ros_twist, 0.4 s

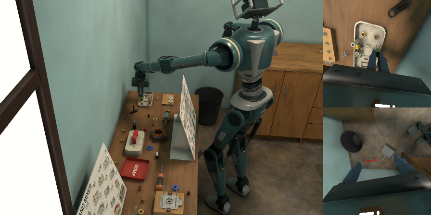R 499 -460 130, -1 -1 -100, -83 55 1, 92. L 564 365 59, 0 0 -100, 75 66 0, 8. Base. Camera -889 1630 1275, 58 -59 -56, -70 -71 2

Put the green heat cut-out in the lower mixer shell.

right_twist: {linear: {x: 0.000, y: 0.000, z: 0.000}, angular: {x: 0.00, y: 0.00, z: 0.00}}
right_gripper: {position: 0.092}
left_twist: {linear: {x: 0.002, y: -0.003, z: -0.014}, angular: {x: 0.00, y: 0.00, z: 0.00}}
left_gripper: {position: 0.000}
cmd_vel: {linear: {x: 0.000, y: 0.000}, angular: {z: 0.000}}
